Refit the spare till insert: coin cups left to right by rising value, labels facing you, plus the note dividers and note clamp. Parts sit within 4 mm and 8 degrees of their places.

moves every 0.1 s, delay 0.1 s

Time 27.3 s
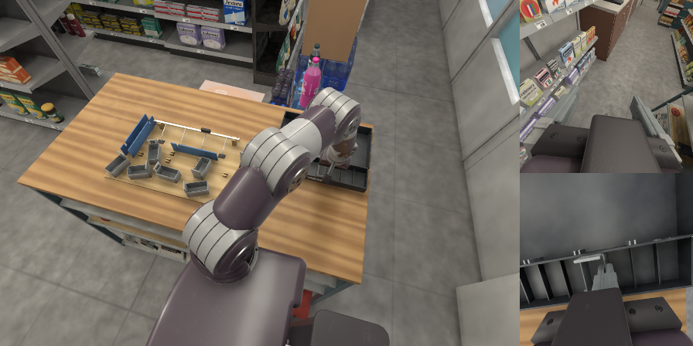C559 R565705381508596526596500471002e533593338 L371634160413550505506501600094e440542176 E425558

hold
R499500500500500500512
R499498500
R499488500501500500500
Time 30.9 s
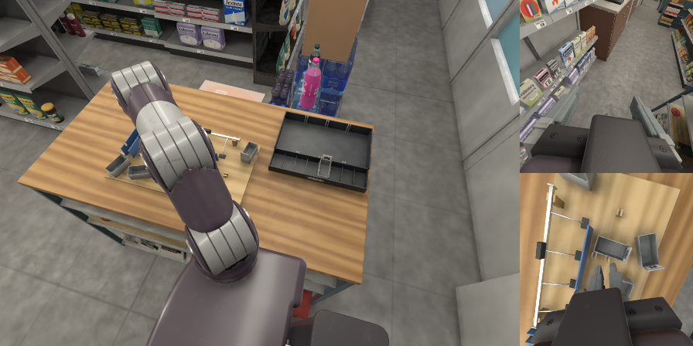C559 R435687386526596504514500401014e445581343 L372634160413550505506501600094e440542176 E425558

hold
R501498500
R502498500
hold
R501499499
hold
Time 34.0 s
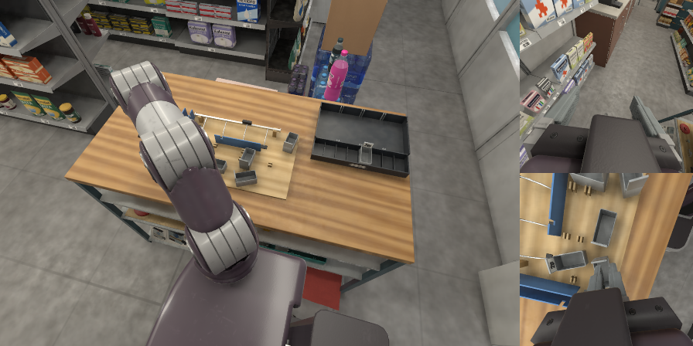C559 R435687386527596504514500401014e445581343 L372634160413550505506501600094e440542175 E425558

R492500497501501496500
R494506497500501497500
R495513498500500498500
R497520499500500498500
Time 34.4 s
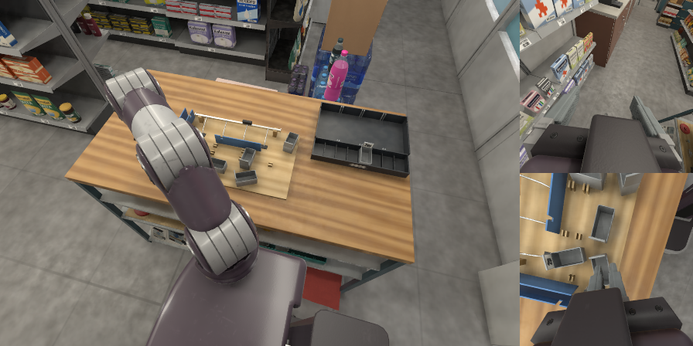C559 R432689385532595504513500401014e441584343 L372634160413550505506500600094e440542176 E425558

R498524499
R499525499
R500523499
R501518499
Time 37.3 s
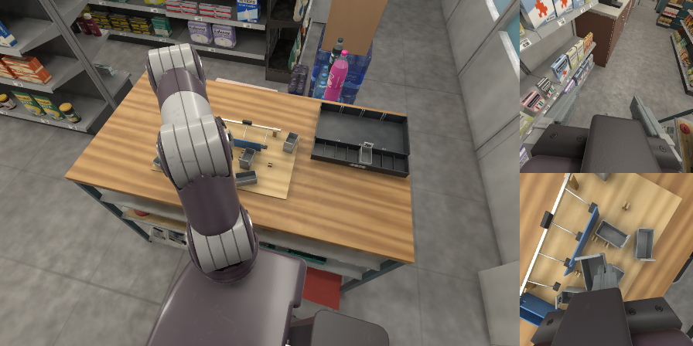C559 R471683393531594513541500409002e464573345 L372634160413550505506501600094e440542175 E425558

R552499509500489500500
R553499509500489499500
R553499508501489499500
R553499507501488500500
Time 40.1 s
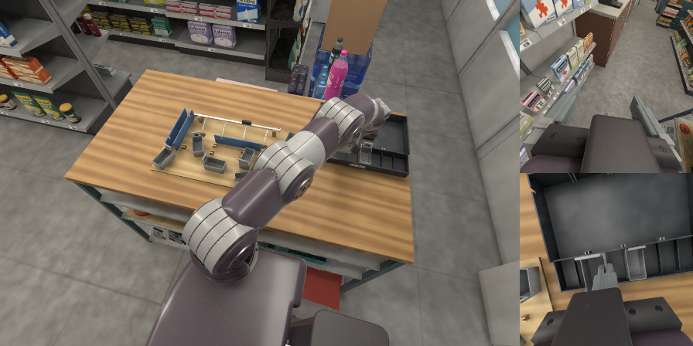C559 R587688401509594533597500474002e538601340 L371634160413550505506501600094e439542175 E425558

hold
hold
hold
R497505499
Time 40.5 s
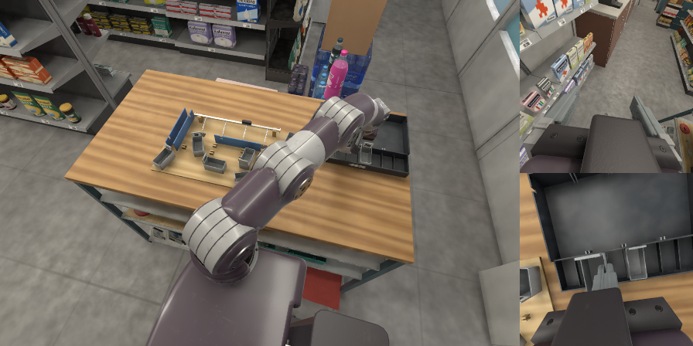C559 R586688401509594533597500474002e538600340 L371634160413550505506501600094e439542175 E425558

R496511498501499500500
R496515499
R498516499501500499500
R498515499
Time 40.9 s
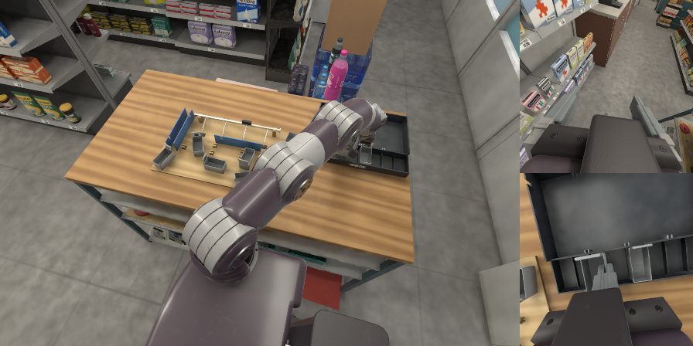C559 R585694401508594534597500475002e538603341 L371634160413550505506501600094e439542176 E425558

R498514499
R499514500
R499514499
R499512499
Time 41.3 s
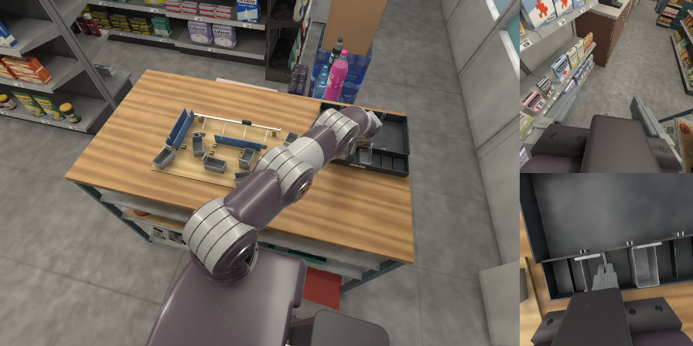C559 R585701401509594534597500475002e538609341 L371634160413550505506501600094e439542175 E425558

R499510499
R499508499
R499503500
hold
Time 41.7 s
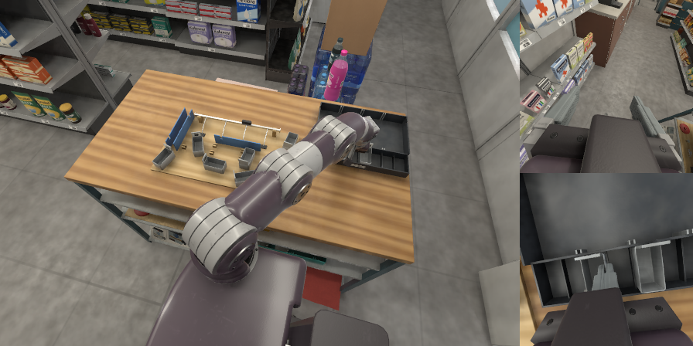C559 R585705401509594534597500475002e538614341 L371634160413550505506501600094e439542175 E425558

hold
R499499499500500500512
R498497499
R498487499
R498474500
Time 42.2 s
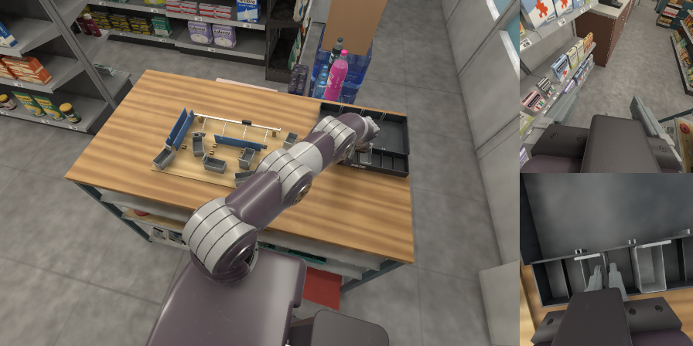C559 R585705401509594534597500475014e538614341 L371634160413550505506501600094e439542175 E425558

R496460500
R490453499
R473461500499498500500
R456476501499496500500
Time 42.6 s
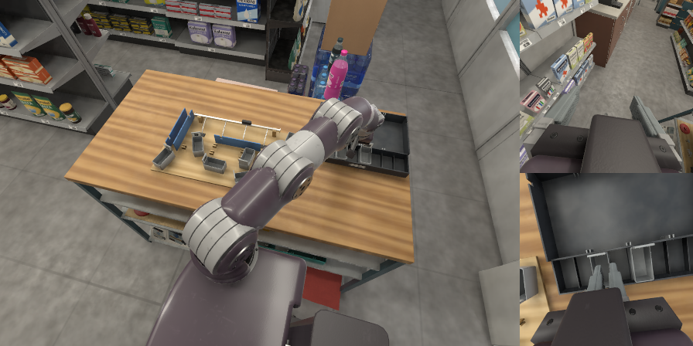C559 R583691401509594534597500475014e536599341 L371634160413550505506501600094e439542175 E425558

R446489502498496500500
R443496502498496501500
R442499502498496501500
R443499502498495500500
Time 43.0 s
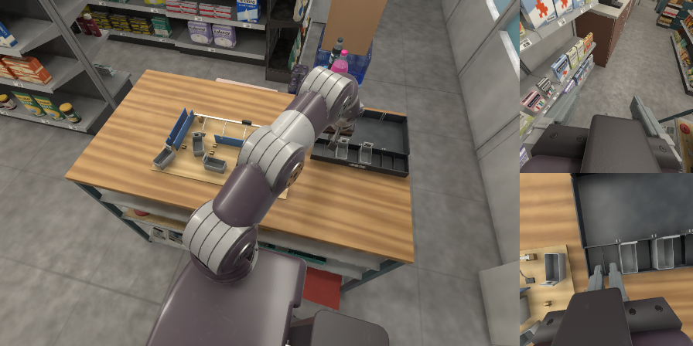C559 R563684402508594533598499480014e527583343 L371634160413550505506501600094e439542176 E425558

R443499501498495500500
R443500501499496501500
R443499502499496501500
R443499502499496501500
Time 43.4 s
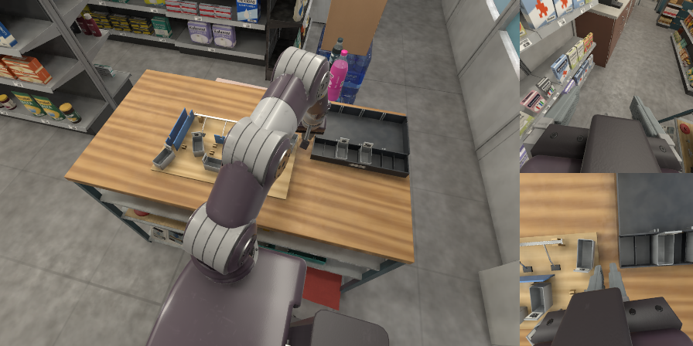C559 R540685404506595532599499486014e515576347 L371634160413550505506501600094e439542176 E425558

R443499502499495501500
R444500502498495500500
R444499503499496500500
R444499503499496501500
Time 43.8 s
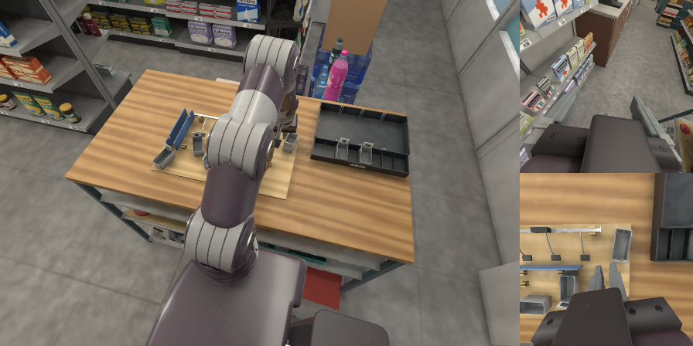C559 R516685405504595530600498492014e501573350 L371634160413550505506501600094e440542176 E425558

R444499503499496501500
R444499503499495501500
R443499502499495501500
R443499502499496501500
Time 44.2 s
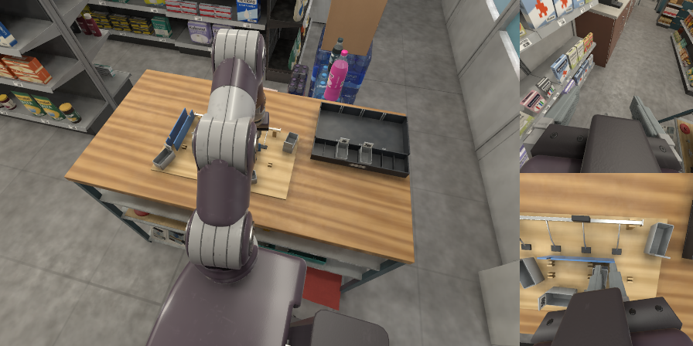C559 R492685407502596529600499498014e487571353 L371634160413550505506501600094e440542175 E425558

R443499503499496500500
R444500502499496500500
R444500502499495501500
R445499502499495501500
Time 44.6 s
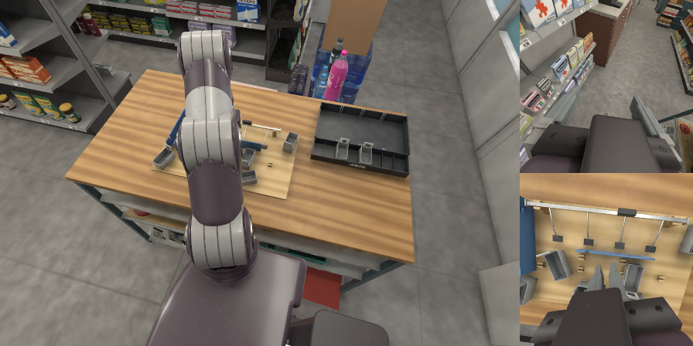C559 R468685408501596528600498504014e473572353 L372634160413550505506501600094e440542175 E425558

R445499502499496501500
R445500502500496501500
R447506501500496501500
R453511502499496501500
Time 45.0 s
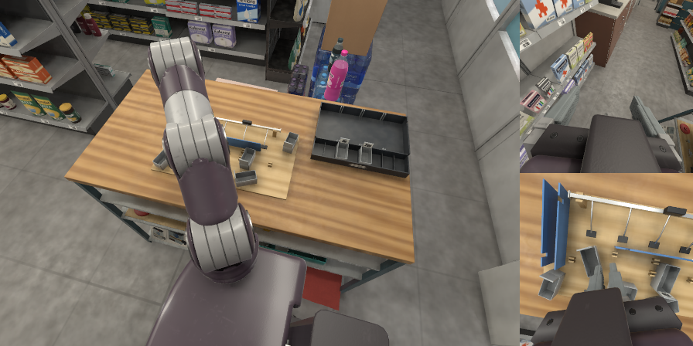C559 R445685410499596526599499510014e459576352 L372634160413550505506501600094e440542175 E425558

R469514501
R486515500500498501500
R497510500
hold
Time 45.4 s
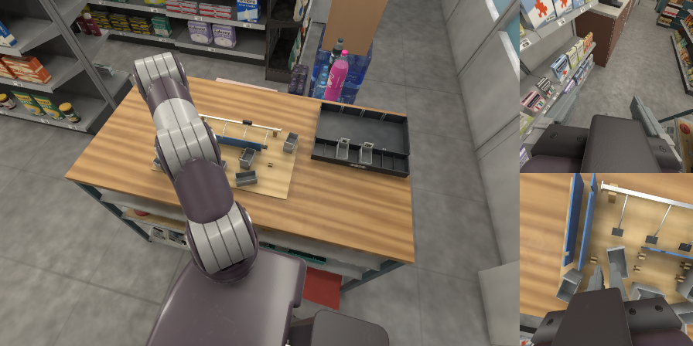C559 R431691410497597525599499514014e451584353 L372634160413550505506501600094e440542175 E425558

R501499499
hold
hold
hold
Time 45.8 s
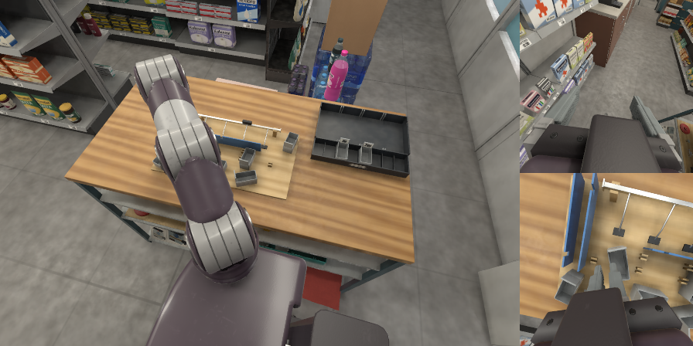C559 R431692411497597525599500515014e451585353 L372634160413550505506501600094e440542175 E425558

R501499499
R502499499
hold
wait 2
R502507500
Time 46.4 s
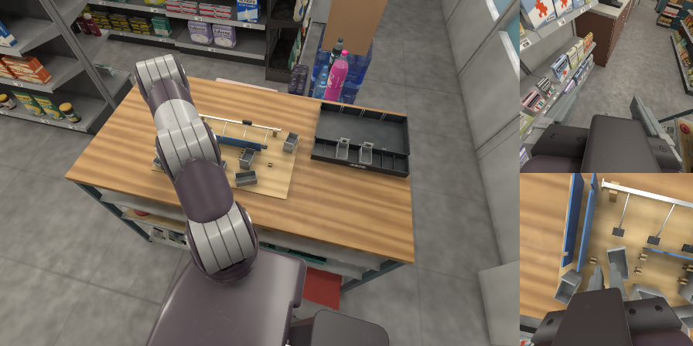C559 R431692411497597525599500515014e451584353 L372634160413550505506501600094e440542175 E425558

R504515500
R504520500501501501500
R503522500
R502519500
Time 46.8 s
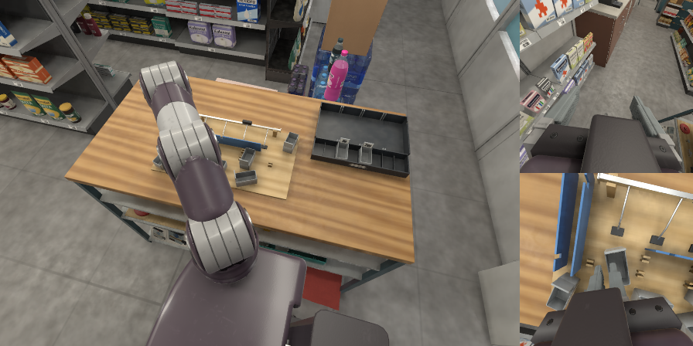C559 R432699411496597526599500514014e451589355 L372634160413550505506501600094e440542175 E425558

R501515499
R501509499
R500504499
R501502499
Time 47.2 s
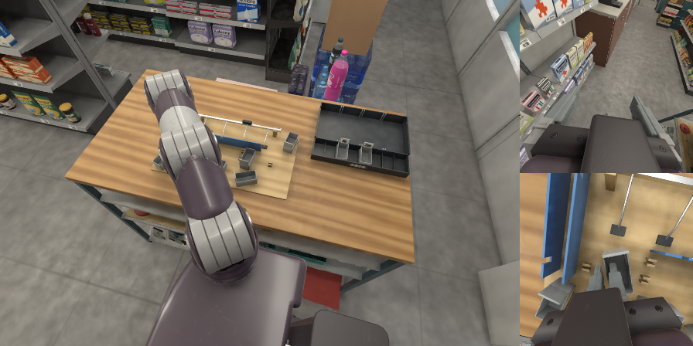C559 R432705411496597526599500514014e451595356 L372634160413550505506501600094e440542175 E425558

hold
hold
R500498499500500500486
hold
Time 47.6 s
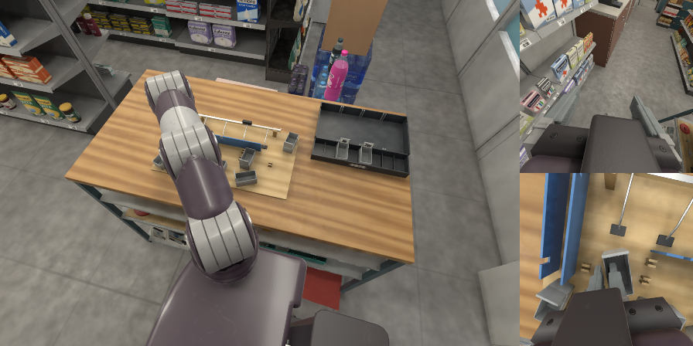C559 R432706411496596526599500514012e451596356 L372634160413550505506501600094e440542175 E425558

hold
hold
R501497499
R501489499
R501478499
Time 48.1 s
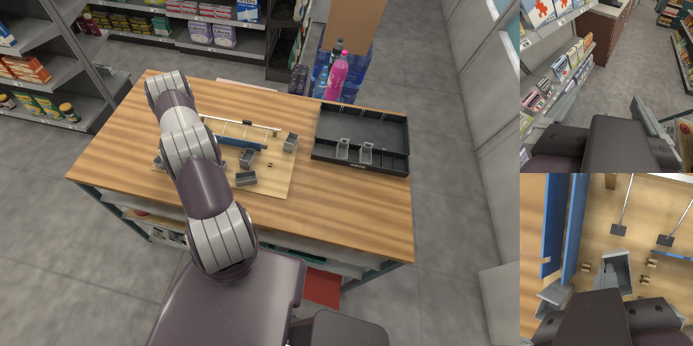C559 R432705411496597526599500514002e451595356 L372634160413550505506501600094e440542175 E425558

R501462499
R504452499
R520456498499501500500
R539468498499503500500
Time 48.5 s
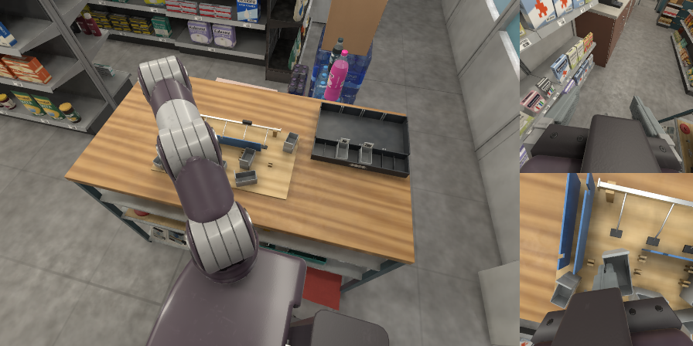C559 R433691411496596526599500514002e453583353 L372634160413550505506501600094e440542175 E425558

R551483498500504500500
R557494498500505499500
R558498498500505499500
R558499498499505499500
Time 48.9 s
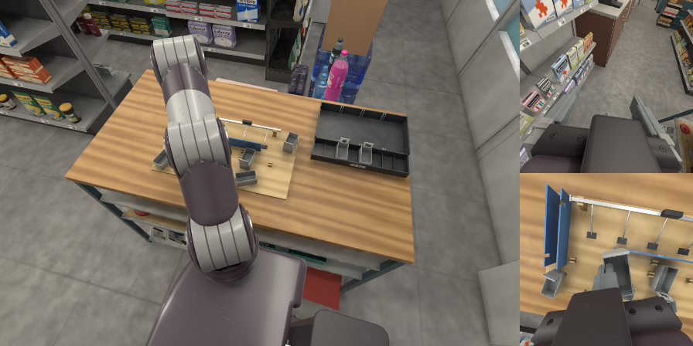C559 R452683410497596526600501509002e464574352 L372634160413550505506501600094e440542175 E425558

R558500497499505499500
R558499497500506500500
R559499497500506500500
R559499497500505499500
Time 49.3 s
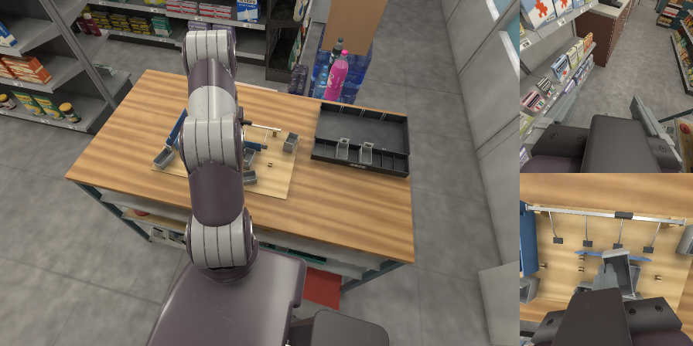C559 R476683409499597526600501501002e478571353 L372634160413550505506501600094e440542175 E425558

R558499498500505499500
R558499498500505499500
R558500497500505499500
R558500497500506499500
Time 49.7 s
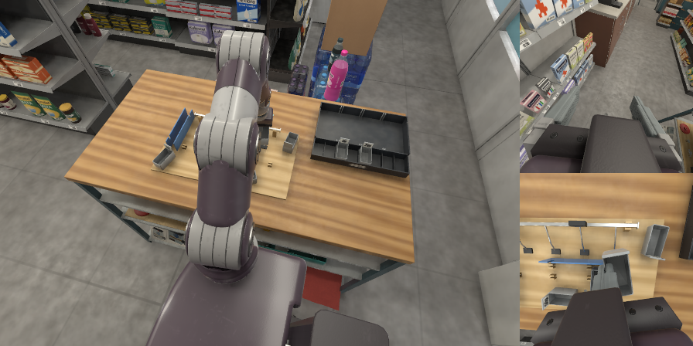C559 R501683408501597526600501494002e493572352 L371634160413550505506501600094e440542175 E425558

R558500497500506499500
R558499498500505499500
R558499498500505499500
R557499498501505499500
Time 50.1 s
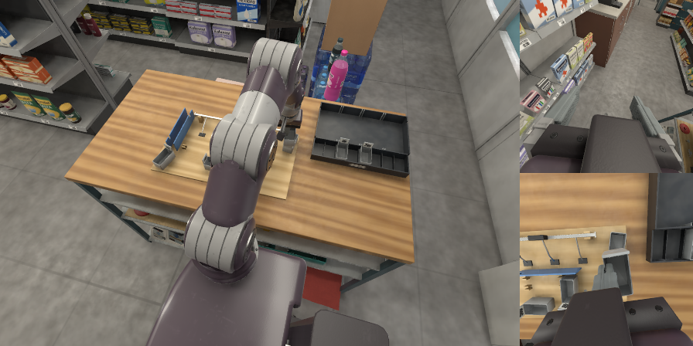C559 R526683407503597525599501486002e507575350 L371634160413550505506501600094e439542175 E425558

R558500497501506499500
R557500497500506499500
R555503498500505499500
R549507498500504499500
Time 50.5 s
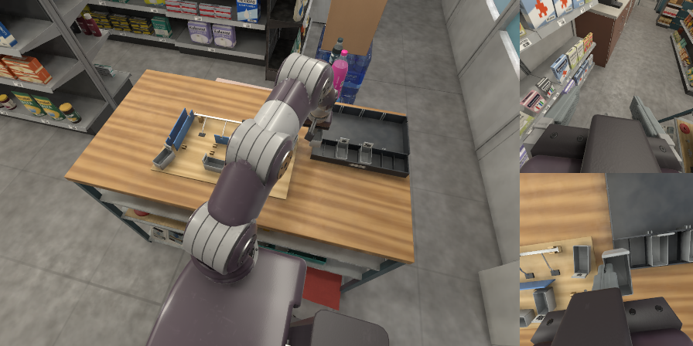C559 R550683406505597525598501478002e520582348 L371634160413550505506500600094e439542175 E425558

R533512498500503500500
R516513499
R504508500501501499500
hold
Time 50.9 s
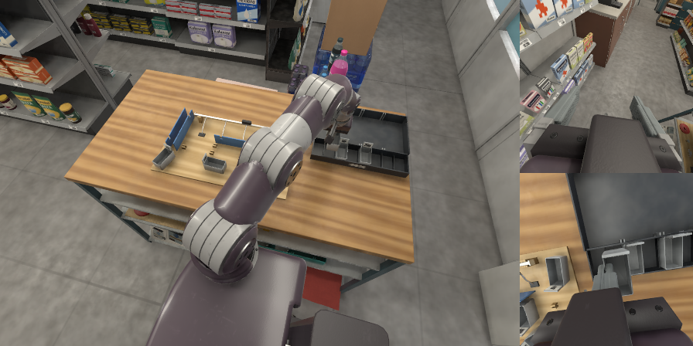C559 R565688405505597525597501474002e527592347 L371634160413550505506501600094e439542175 E425558

hold
hold
hold
hold
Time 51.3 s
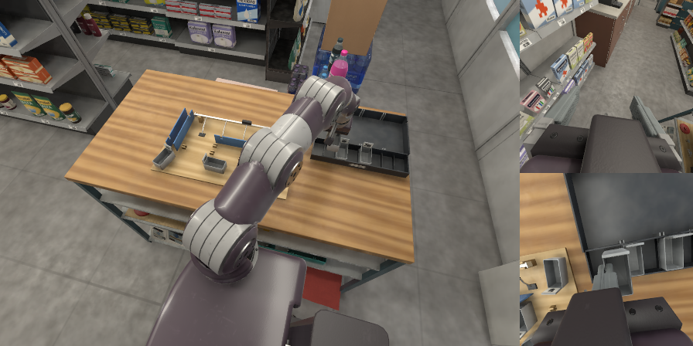C559 R565689406506597525597501474002e527592347 L371634160413550505506501600094e439542175 E425558

hold
R498499500
hold
hold
hold
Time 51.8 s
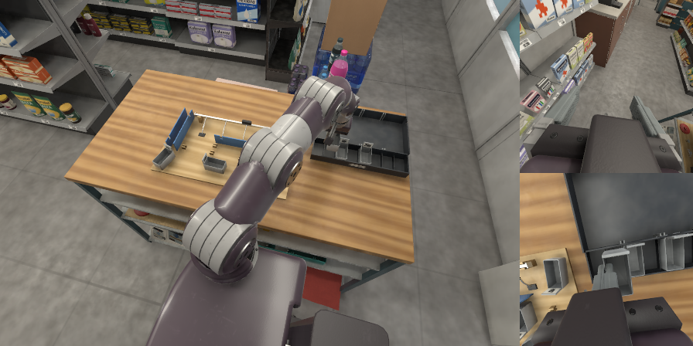C559 R565689406506597525597501474002e527593347 L371634160413550505506501600094e439542175 E425558

R499504499500499499500
R499511500
R499516500
R499517500
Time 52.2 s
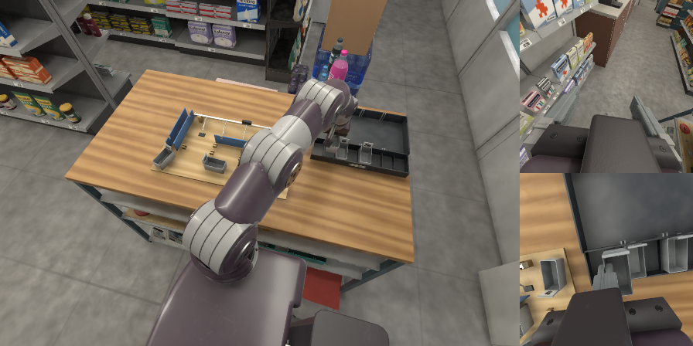C559 R565692406507597525597500475002e527595347 L371634160413550505506501600094e439542176 E425558

R500515500501500499500
R499514499
R499514499
R499514499
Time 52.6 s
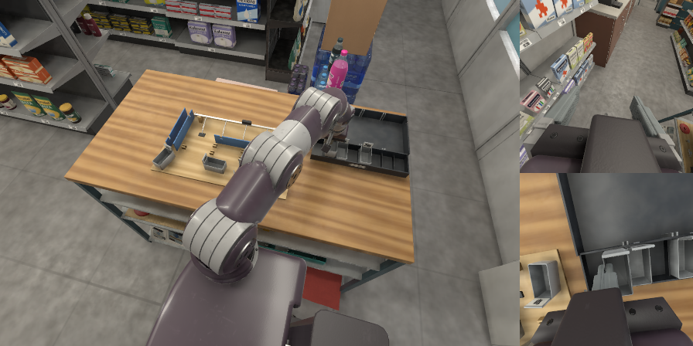C559 R565699406507596526597500475002e528600348 L371634160413550505506501600094e439542175 E425558

R499513499
R499511499
R499507499
R499503499
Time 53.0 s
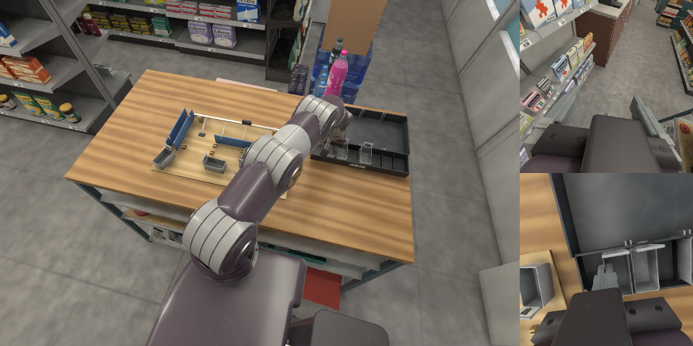C559 R565705406507596526597500475002e528606348 L371634160413550505506501600094e439542175 E425558

hold
hold
hold
hold
R499499499500500500512
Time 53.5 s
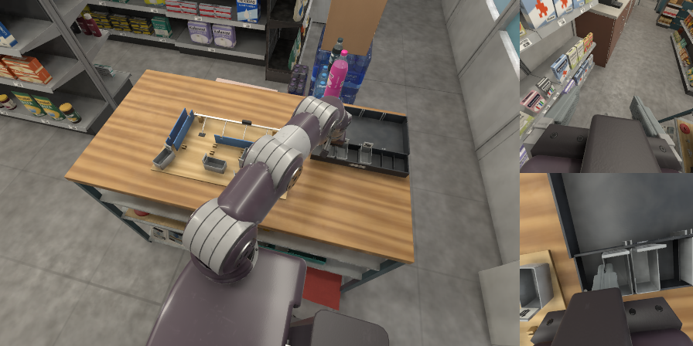C559 R565706406507596526597499475002e528607349 L371634160413550505506501600094e439542176 E425558

R499496499
R499487499
R499475499
R496460499
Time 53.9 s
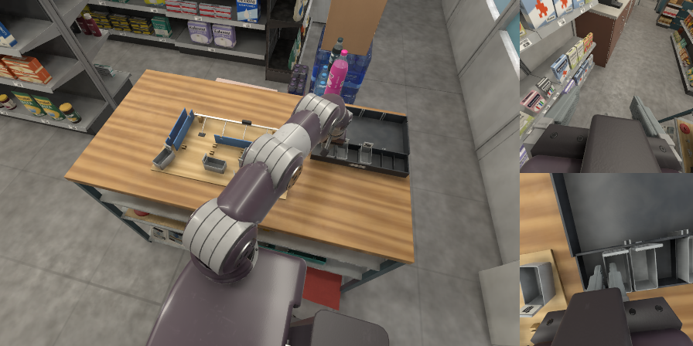C559 R565702406507596526597499475014e528605348 L371634160413550505506501600094e439542175 E425558

R490453499
R474461498500501500500
R458475497500502500500
R448488497500503500500
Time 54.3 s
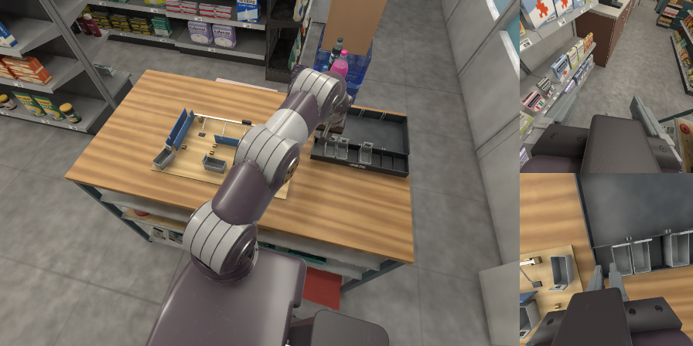C559 R558686406508596526596499474014e524588347 L371634160413550505506501600094e439542176 E425558

R446496497500503500500
R445499497500503500500
R444499496500502500500
R444498496500502500500
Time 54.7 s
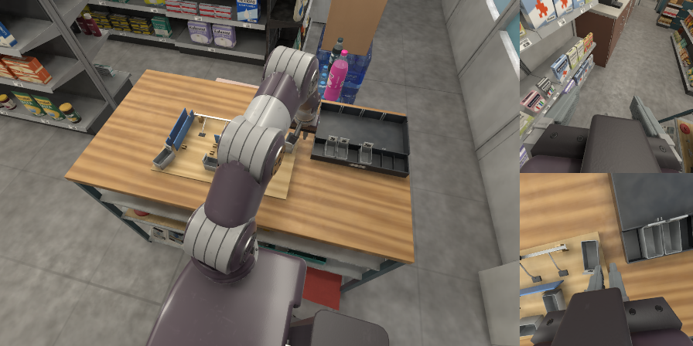C559 R535685405510596526595499469014e512578349 L371634160413550505506501600094e439542175 E425558

R445499496501503500500
R445499496501503500500e467490506 Le500500501
R444499497500503501500
R444500497500503501500
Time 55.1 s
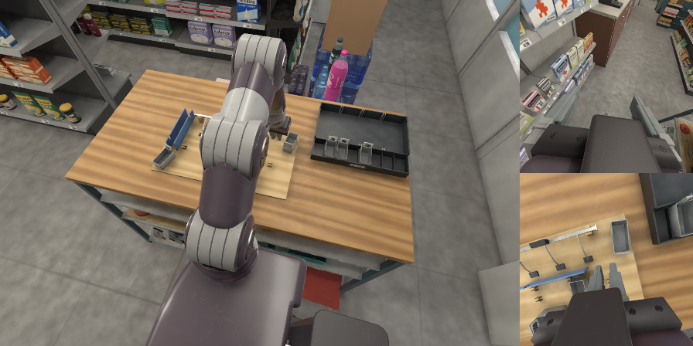C559 R512685404512596527594498465014e498573351 L371635160413550505506501600094e440543176 E425558

R445500496501503500500
R445499495501502500500
R445499495500502500500
R446500495500503501500
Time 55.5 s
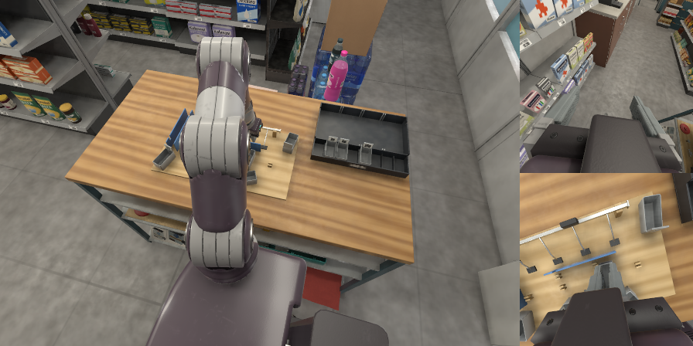C559 R489685403513595527592498461014e483572349 L372635160413550505506501600094e440543176 E425558

R446500496501503501500
R446500496501503500500
R446500496501503500500
R446500497501503500500
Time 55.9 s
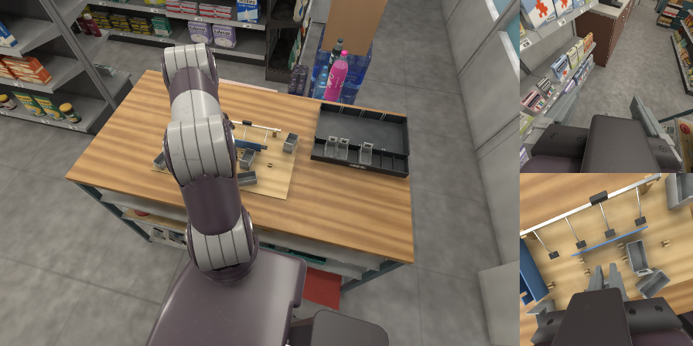C559 R466685402515595528590498457014e468574346 L372635160413550505506501600094e440543176 E425558

R446499497
R447499497500503501500
R447499497501503501500
R447500497501503500500
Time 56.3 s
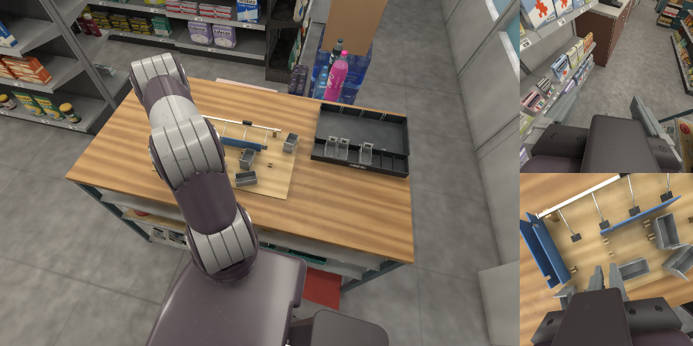C559 R443685401516595528588499453014e454578344 L372635160413550505506501600094e440543176 E425558

R447500497501503500500
R447499497501503501500
R447500497501502501500
R450505497501502500500
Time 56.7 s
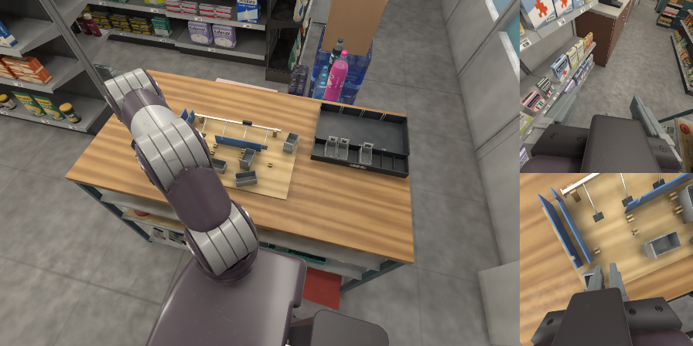C559 R419685400518594528586499449014e441584342 L372635160413550505506501600094e440543176 E425558

R455511498501502500500
R470515498
R487515499501500501500
R498509500
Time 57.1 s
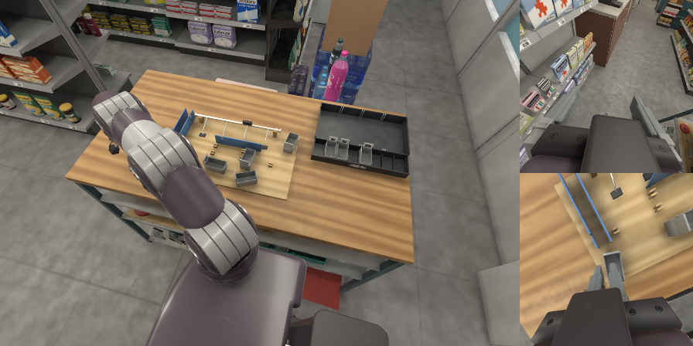C559 R403691399519594528584499447014e431596340 L372635160413550505506501600094e441543176 E425558

hold
hold
hold
hold
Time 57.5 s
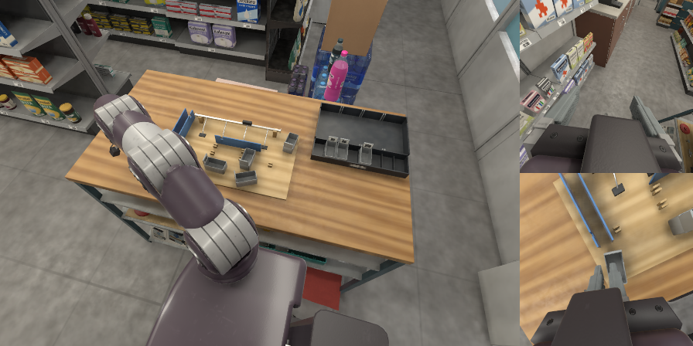C559 R403692399519594529585500447014e430598341 L372635160413550505506501600094e440543176 E425558

hold
hold
R502499500
hold
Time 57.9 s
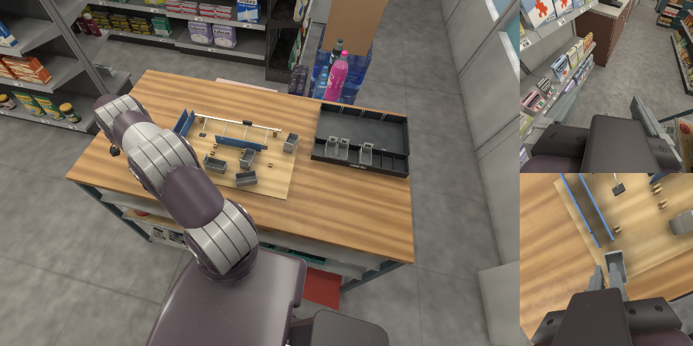C559 R403692399519594529585500447014e430598341 L372635160413550505506501600094e440543176 E425558

hold
R501499499
hold
R500503499
R499510498
R498517498500499500500
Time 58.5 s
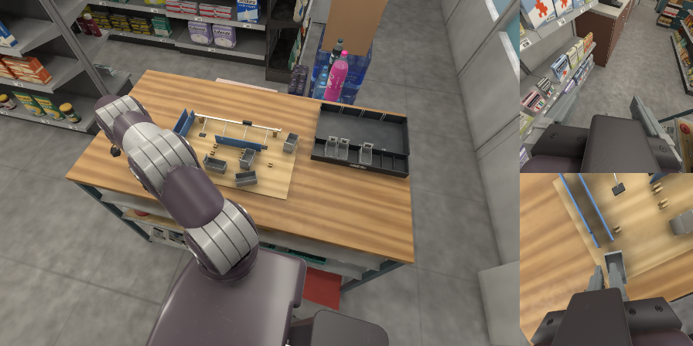C559 R403694399519594529585500447014e430599341 L372635160413550505506501600094e440543176 E425558

R499522498
R500521499500499501500
R501517499e498513502
R501512499e498509501
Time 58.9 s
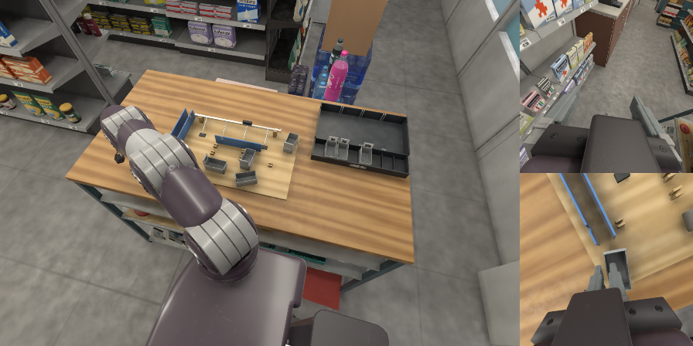C559 R402703399518594529585500448014e429606341 L372635160413550505506501600094e440543176 E425558

R500507499e498506500
R500503499e499504500
Re499502500
hold
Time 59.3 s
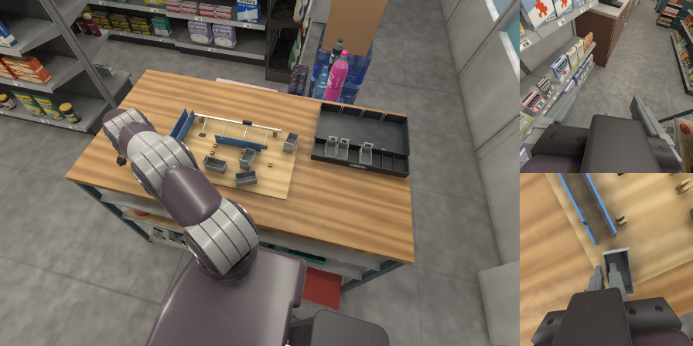C559 R402705399518594529585500448014e429609342 L372634160413550505506501600094e441542176 E425558

R501499499500500500486
hold
hold
hold
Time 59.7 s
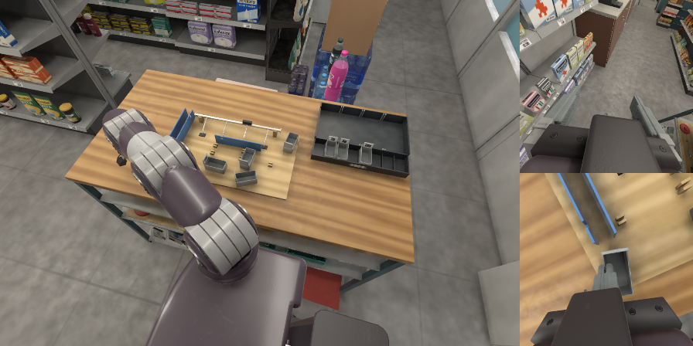C559 R402705399518594529585500448002e429609342 L372634160413550505506501600094e441543176 E425558

R501497500
R501489500
R501478500
R501463499
